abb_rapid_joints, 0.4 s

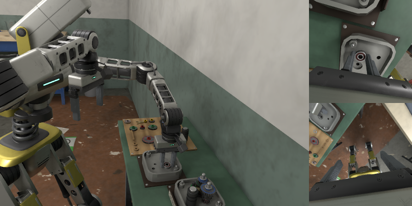R joints 115 24 -81 116 -61 96 -84, 289 -37 288, 0 0 -100, 0 -100 0, 110. L joints 88 24 -105 75 -88 77 -4, 512 131 34, -3 4 -100, -82 -57 1, 31. Torso joints 390. Base. Camera 719 -609 621, -32 86 -40, 93 37 5
T_ROB_R: MoveAbsJ [114.7,23.5,-80.6,116.4,-61.0,96.3,-83.6], vmax, fine, tool0;
T_ROB_R: g_MoveTo 110.0;
T_ROB_L: MoveAbsJ [87.6,24.0,-104.5,74.9,-88.0,77.4,-4.2], vmax, fine, tool0;
T_ROB_L: g_MoveTo 30.8;
Set_torso [389.7];
Set_base [0.0,0.0,0.0];

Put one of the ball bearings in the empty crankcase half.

T_ROB_R: MoveAbsJ [114.6,23.6,-80.6,116.3,-61.0,96.3,-83.7], vmax, fine, tool0;
T_ROB_L: MoveAbsJ [87.0,25.9,-104.1,77.0,-88.9,74.5,-3.8], vmax, fine, tool0;
T_ROB_L: g_MoveTo 0.0;
